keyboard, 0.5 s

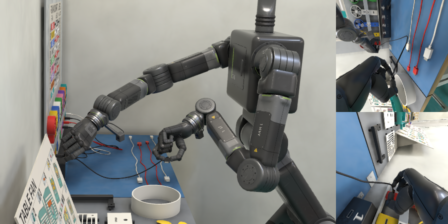R -294 504 1433, -75 65 -15, 19 0 -98, 6, tips 18 32 106, 18 62 107, 6 43 74, -10 41 63, -21 40 58. L 27 506 1463, -9 65 -76, 99 -1 -13, 5, tips 18 -33 106, 19 -61 108, 6 -45 62, -10 -43 56, -22 -42 51. Base. Camera 601, 1 23 97, 100 -6 0

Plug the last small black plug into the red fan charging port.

R> r1 x6 thumb -1 5 0 index 0 -5 0 ring 0 -1 3 L> x5
